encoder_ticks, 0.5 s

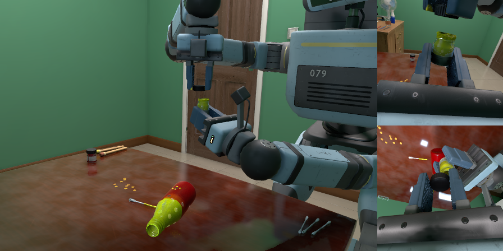R joints 93 22 -79 72 -91 103 -161, 709 -133 260, 0 0 -100, -52 85 0, 27. L joints 51 -9 -26 53 -58 70 -84, 710 -121 191, -16 -93 34, -99 17 0, 26. Torso joints 149. Camera 1269 302 326, -75 -62 -22, -64 77 3
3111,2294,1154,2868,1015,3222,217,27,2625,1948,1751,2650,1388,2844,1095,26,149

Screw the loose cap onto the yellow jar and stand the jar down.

3104,2279,1149,2861,1009,3212,185,1,2625,1948,1751,2650,1388,2844,1095,21,149
